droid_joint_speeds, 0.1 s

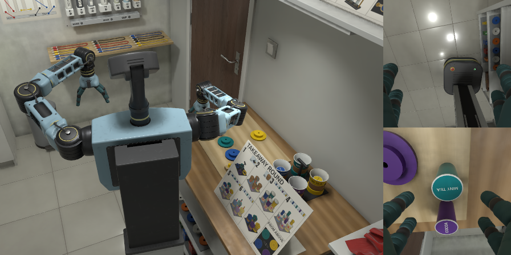R joints 59 47 -65 67 -112 72 101, 598 -357 95, 21 2 -98, -9 100 0, 78, tips 19 -46 131, 19 47 131, -19 48 131, -19 -48 132. L joints 105 38 -93 85 -79 97 -43, 524 182 330, 0 0 -100, 0 -100 0, 112, tips 19 66 131, 19 -66 131, -19 -66 131, -19 66 131. Torso joints 761. Base. Camera -886 54 1207, 77 -19 -61, -23 -97 2

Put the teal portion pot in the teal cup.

[-0.06, -0.06, -0.02, -0.09, -0.02, -0.10, -0.02, 0.50, 0.000, 0.044, 0.000, 0.000, -0.038, 0.001, 0.000, -0.042, 0.001, 0.000, 0.032, 0.000, 0.00, 0.01, 0.00, 0.01, 0.00, 0.00, 0.00, 0.00, 0.000, 0.000, 0.000, 0.000, 0.000, 0.000, 0.000, 0.000, 0.000, 0.000, 0.000, 0.000, 0.000, 0.000, 0.000, 0.00]
